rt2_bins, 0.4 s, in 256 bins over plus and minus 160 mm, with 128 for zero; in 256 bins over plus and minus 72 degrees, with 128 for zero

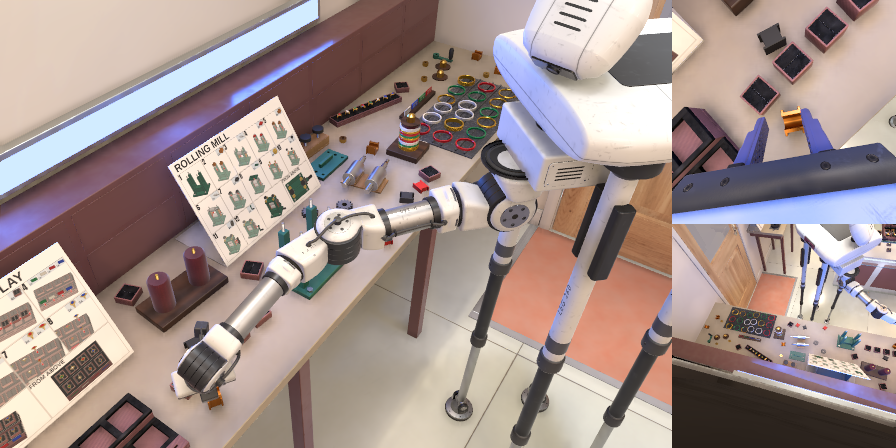R 895 163 70, 10 -47 -88, -97 -23 1, 44. Base. Camera 746 889 1110, -12 -74 -66, -99 17 0

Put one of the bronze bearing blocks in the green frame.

0 121 132 128 112 124 129 154 128 128 128
